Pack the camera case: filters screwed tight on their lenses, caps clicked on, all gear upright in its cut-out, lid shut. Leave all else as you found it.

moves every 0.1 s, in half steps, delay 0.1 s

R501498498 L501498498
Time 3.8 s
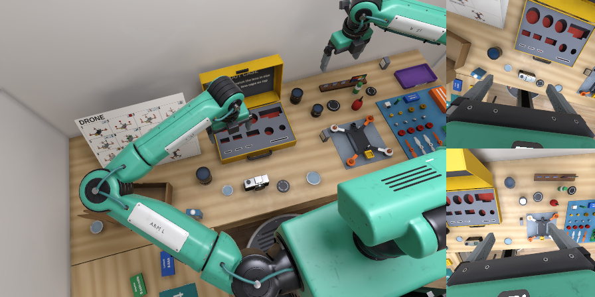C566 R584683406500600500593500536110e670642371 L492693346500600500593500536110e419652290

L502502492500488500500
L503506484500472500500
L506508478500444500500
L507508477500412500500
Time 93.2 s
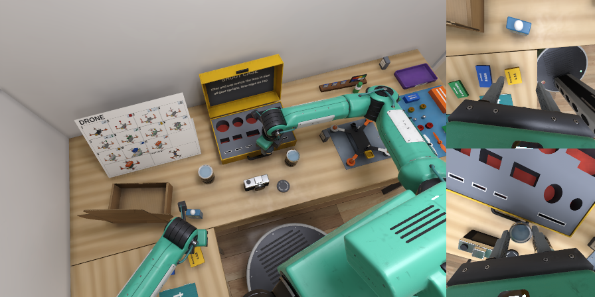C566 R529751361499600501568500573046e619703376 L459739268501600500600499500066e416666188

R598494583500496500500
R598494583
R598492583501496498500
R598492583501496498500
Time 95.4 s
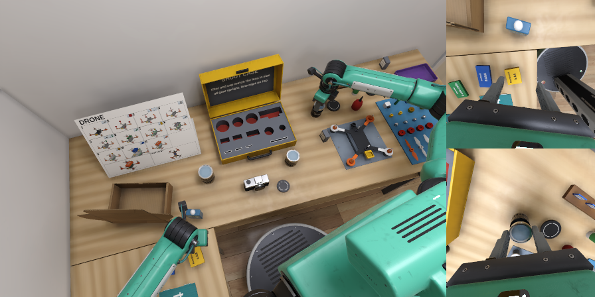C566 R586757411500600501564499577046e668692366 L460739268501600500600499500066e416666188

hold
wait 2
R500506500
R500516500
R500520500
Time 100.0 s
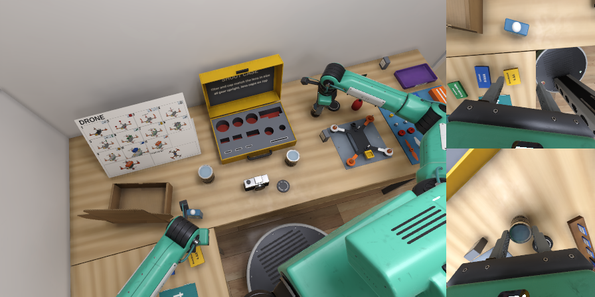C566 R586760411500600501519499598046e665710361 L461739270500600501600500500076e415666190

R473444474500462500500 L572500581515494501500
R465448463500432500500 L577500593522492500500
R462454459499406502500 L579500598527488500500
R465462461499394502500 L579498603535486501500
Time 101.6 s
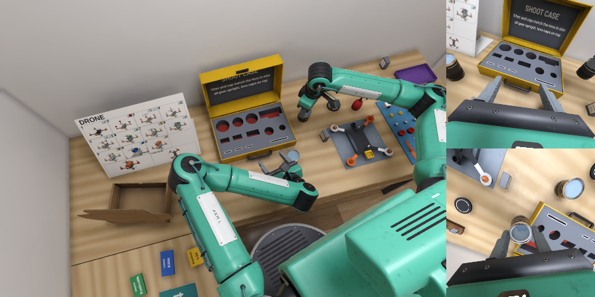C566 R564735391499600500447500415046e655697371 L530737344461545580590500544077e462678307

R480478477500390500500 L574494553514492507500e629452542
R477480478500390500500 L551498538507496503500e575480520
R475478479500390500500 L531498524
R476476480500392500500 L513496511
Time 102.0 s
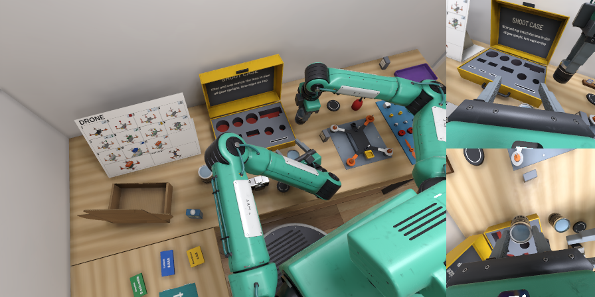C566 R560731387500600500524500403046e651694373 L544737354454534582587500549077e490669318

R478480476500390500500
R480478477500390500500
R480478477500390500500
R478478476500390500500
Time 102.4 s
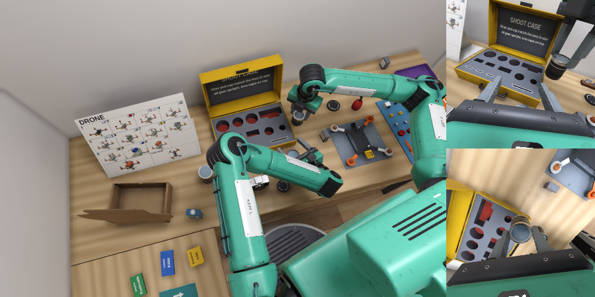C566 R556727382500600500586500450046e647691375 L545737355455535582587500549077e492669318

R476476475500390500500
R475476474500390500500e479466512
R475474474500390500500e481458513
R474472472500390500500
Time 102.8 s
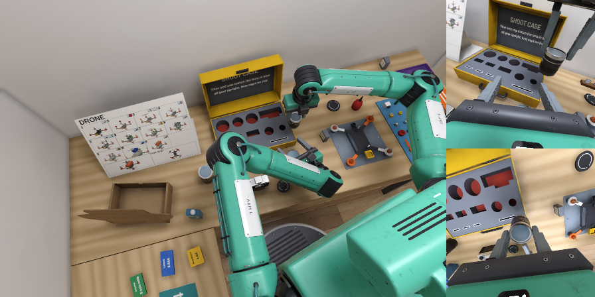C566 R551723378500600500596499527046e643687377 L545736356455535582587500548077e491668318

R469470467500390500500
R464468465500392500500e462478510
R461470461500398500500e464458511
R461488461500420500500e463470509
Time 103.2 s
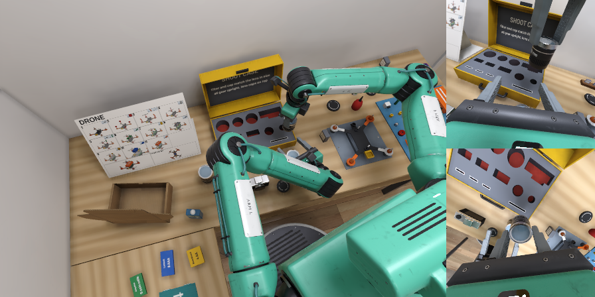C566 R544717371500600500548499588046e636682380 L545737355455535582587500549077e491669318

R465510463500444500500
R478548476500470500500
R494572490499488502500
R500566496
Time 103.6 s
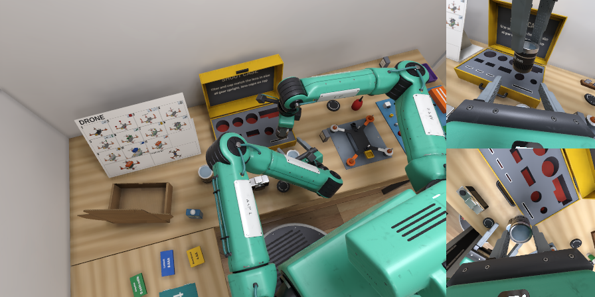C566 R538723366501600501515499599046e629679381 L545736355455535582587500548077e492669318

R502542496
R499518497
hold
hold
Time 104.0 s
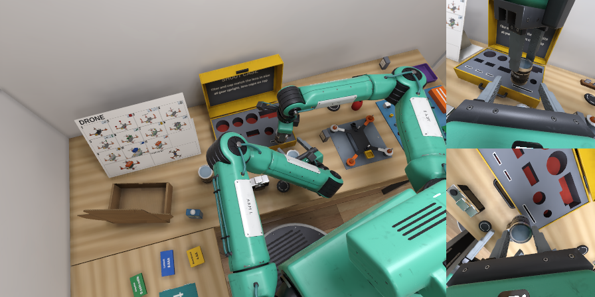C566 R539732366500600500514500599046e630685380 L545737355455535582587500548077e492669318

hold
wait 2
R498496495 L497498496
L496500494
hold
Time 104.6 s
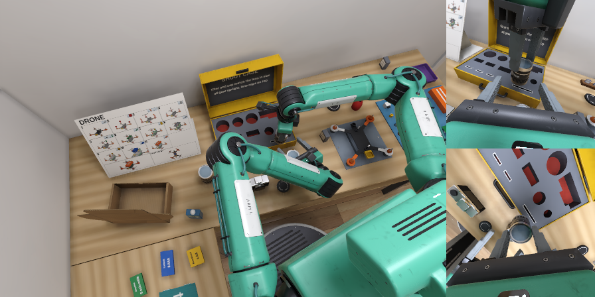C566 R538731366500600500514500599046e630685380 L544737355455535582587500548077e491669318

hold
hold
L493502510
L484508524
L476512537499500502500
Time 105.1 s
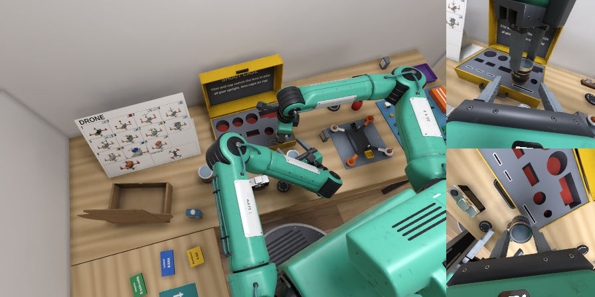C566 R538731366500600500514500599046e630685380 L544737356455535582587500548077e491669318

L472516544
L475514539
L482510529
R500496496 L487506518
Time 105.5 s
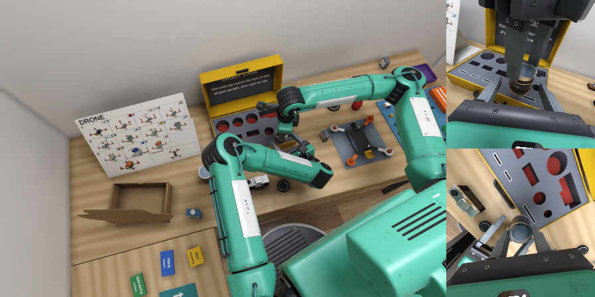C566 R538731366500600500514500599046e630685380 L539740365454535582587501549077e488668317

L492504512
hold
hold
L499498497500500500460
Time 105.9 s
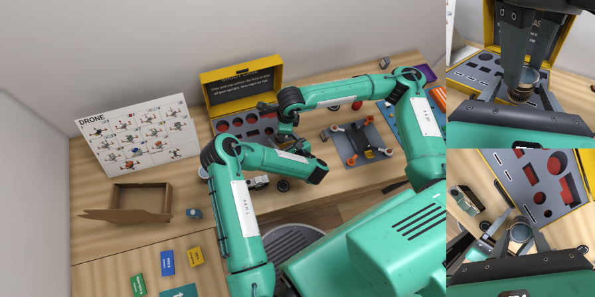C566 R538731365500600500514500599046e630685380 L537742368454535582587501549077e488668317

L499498497500500500460
L499498497500500500460
L499498497500500500460
L499498497500500500490
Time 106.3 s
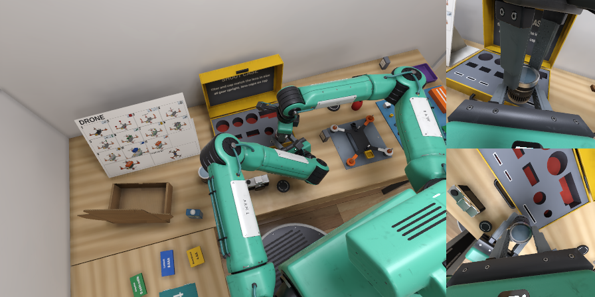C566 R538731366500600500514500599046e630685380 L537742368454535582587501549046e487668317

L499498497500500500490
L499498497500500500490
hold
hold
R499496497503500499500
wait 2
R499498497500530500500 L499498497500500500500
R499498497502562501500
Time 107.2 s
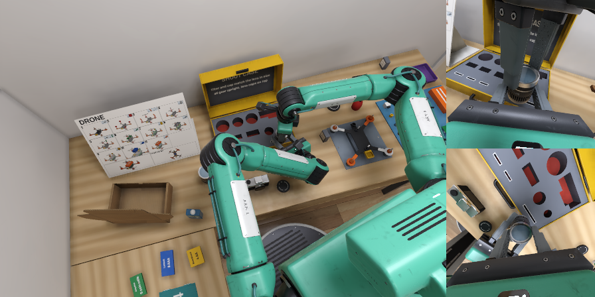C566 R538731366500600501516499599046e630685380 L537742368454535582587501549046e487668317

R499496497502588501500
R501496498500600500500
R501498498500606500500
R499498497500608500500
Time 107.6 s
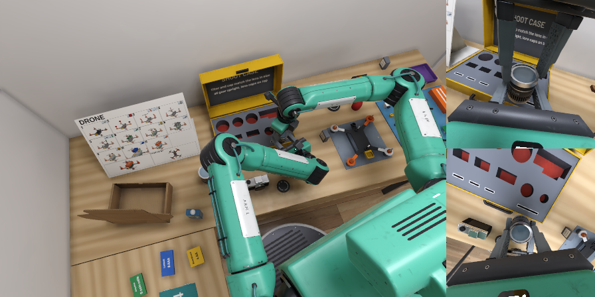C566 R538731366500600501573500568046e630686380 L537742368454535582587501548046e487668317

R499498497500608500500
R499496497502608501500
R499496497501608503500
R500496496501608503500
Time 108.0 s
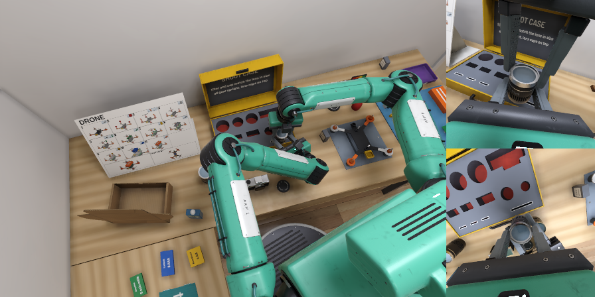C566 R538731366500600501600500497046e629689379 L537742368454535582587501549046e487668317

R502498496501608503500
R499498497501608503500
R499498497501608503500e501506498 L499498497
R499496497501608503500
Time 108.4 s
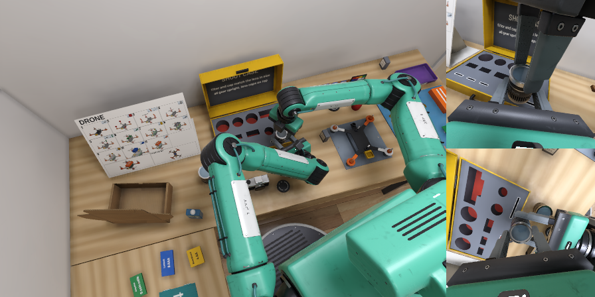C566 R539731366500600501569500427046e629691379 L537742368454534582587501549046e488668317

R499498497501608503500
R499498497502608501500
R499498497502608501500e498506499
R499496497502608501500e498482504
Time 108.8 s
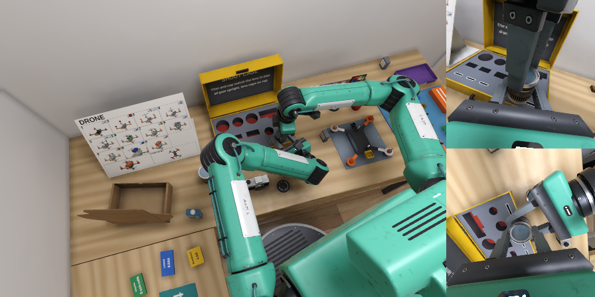C566 R539731365500600500497500400046e629693378 L537742368454534582587500549046e488668317

R499496497502608501500
R501496498503608499500
R499498497503608499500
R499498497501608498500
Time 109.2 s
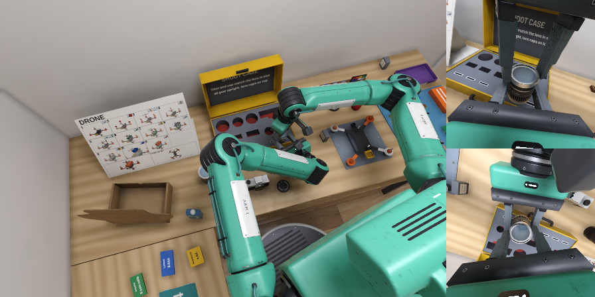C566 R539731365499600501427500432046e630692379 L537742368454535582587500548046e487668317

R499498497500608500500e496502500
R499496497500610500500e500480504
R499496497500610500500
R499496497502608501500
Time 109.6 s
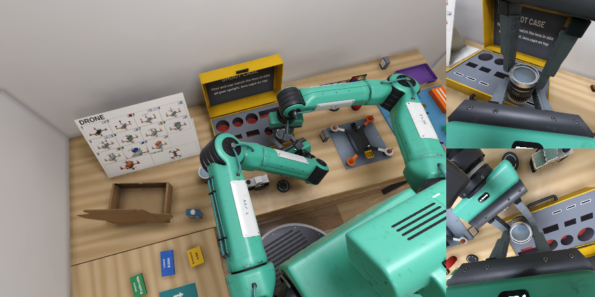C566 R538731365500600501400500504046e629692379 L537742368454535582587501548046e487668317

R499498497500608500500e496510498
R499496497500606500500
R499496497502594501500
R499496497502578501500
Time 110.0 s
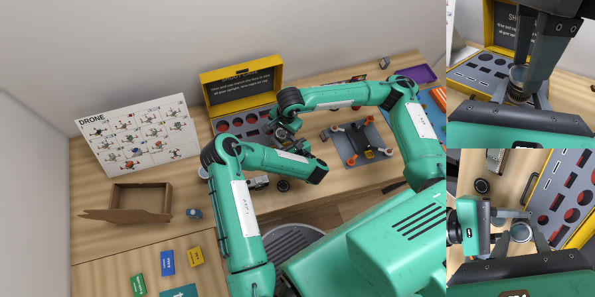C566 R538731365501600501431500572046e629693378 L537742368454535582587501548046e488668317

R499498497501546503500
R499498497501518503500
hold
hold
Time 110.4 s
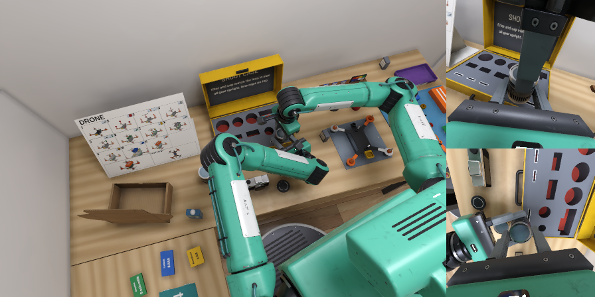C566 R538731365500600501454499589046e629695378 L537742368454534582587501548046e488668317

R499498497500500500513
hold
hold
hold
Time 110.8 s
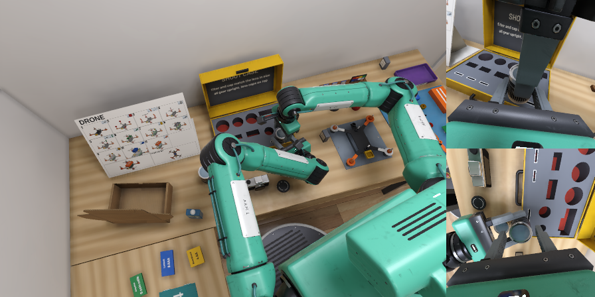C566 R538731365500600500454500589059e629695378 L537742368454535582587501549046e487668317

R501498498503496499500
R501498498501472498500
R499498497500446500500
R499498497500424500500
R500498496500410500500
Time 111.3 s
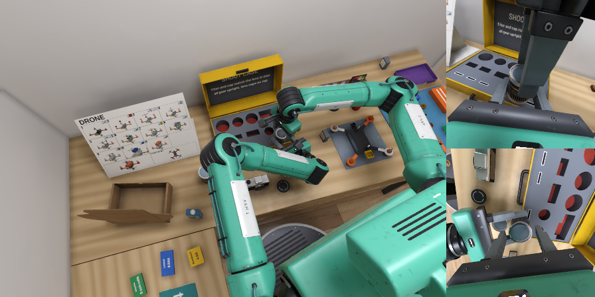C566 R538731366500600501438500578059e629694378 L537742368454535582587501549046e487668317

R500498496500404500500
R499498497500404500500
R499498497500404500500
R499498497501404498500e500484504
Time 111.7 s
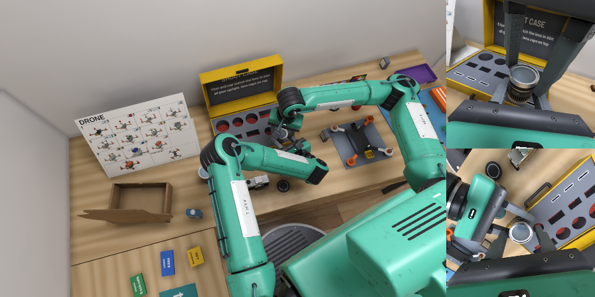C566 R539731365500600501403500522059e629692379 L537742368454535582587501549046e487668317

R499498497501404498500
R499496497500404500500
R499498497500414500500
R499498497500430500500
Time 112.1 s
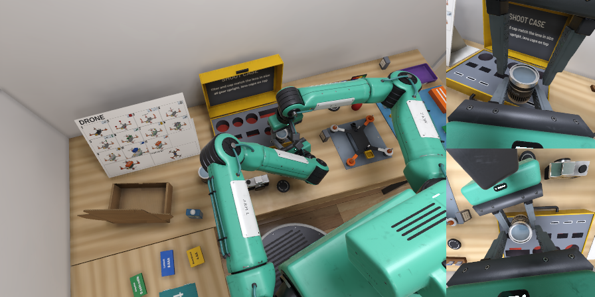C566 R538731365501600501411501454059e629689379 L537742368454535582587501549046e487668317

R499498497500460500500
R499498497500486500500
hold
hold
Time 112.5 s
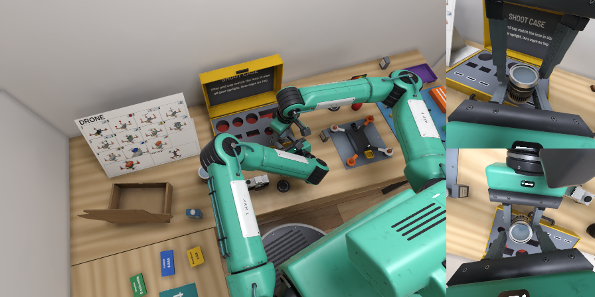C566 R538731366500600501431501428059e629689379 L537742368454535582587501549046e487668317

R500496496497500501500
R500496496496500503460
R499498497497500501460
R499498497498500499460
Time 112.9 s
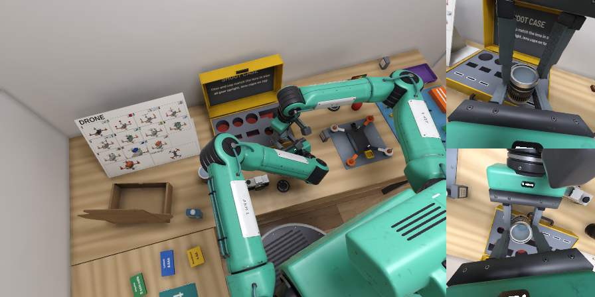C566 R539731365499600499431499428046e630689379 L537742368454535582587501549046e487668317

R499498497500500500490
R499498497500504500490
R499498497500532500490
R499498497500562500500
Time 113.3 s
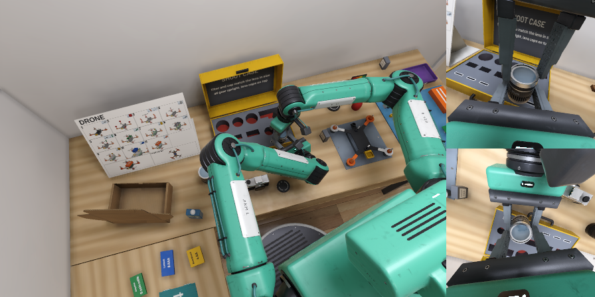C566 R539731365500600499428499430046e630689379 L537742368454535582587501548046e487668317

R499498497502588501500
R499498497502604501500
R499498497499610502500
R499498497499610502500e499508497
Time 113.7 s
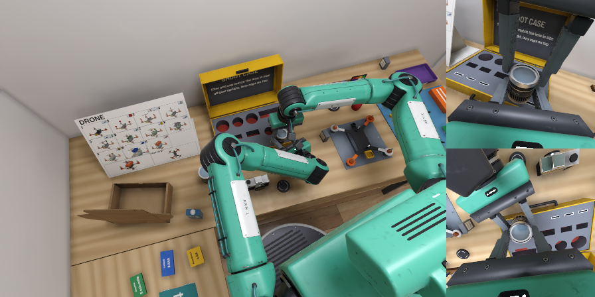C566 R539731365499600500401499489046e630691379 L537742368454535582587501548046e487668317

R499498497499610502500
R499498497502610501500
R499498497502600501500
R499498497500584500500
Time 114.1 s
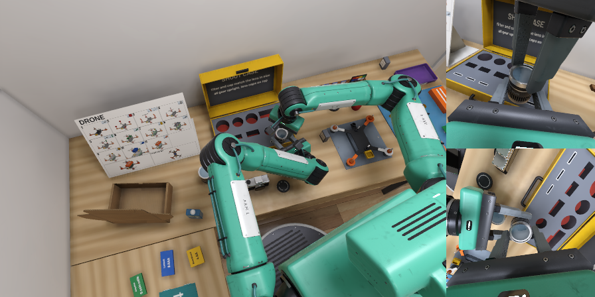C566 R539731365498600501422498562047e630693378 L537742368455535582588501548046e487668317

R499498497500550500500
R499498497500520500500
hold
hold
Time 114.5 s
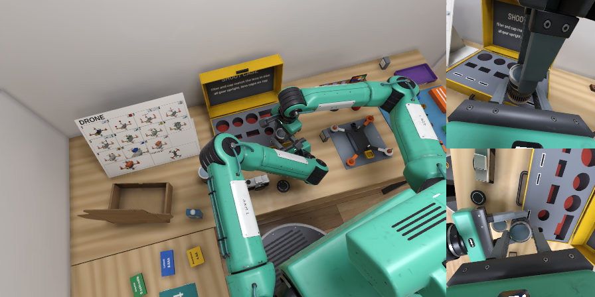C566 R538731365498600501443498582046e630694378 L537742368455535582588501548046e487668317

L499498497500498500531
hold
hold
L500498496
